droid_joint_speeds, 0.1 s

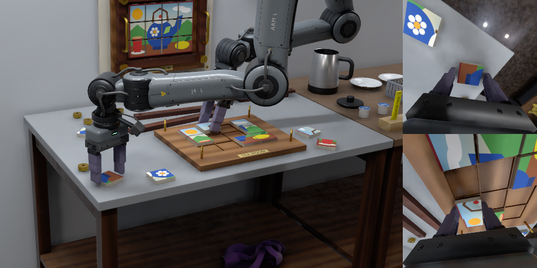R joints -14 20 -38 109 -22 -67 15, 271 -44 40, 19 23 -96, -76 65 0, 52. L joints -5 -1 14 92 -5 -87 -29, 391 332 24, 0 0 -100, 33 94 0, 64. Torso joints 537. Base. Camera -310 1622 707, 32 -87 -37, -93 -35 3

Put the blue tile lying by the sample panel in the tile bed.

[-0.02, 0.01, 0.04, 0.01, -0.03, 0.01, 0.00, 0.32, -0.02, -0.01, -0.02, -0.02, 0.01, 0.03, 0.01, 0.74, 0.000, 0.000, 0.000, 0.00]
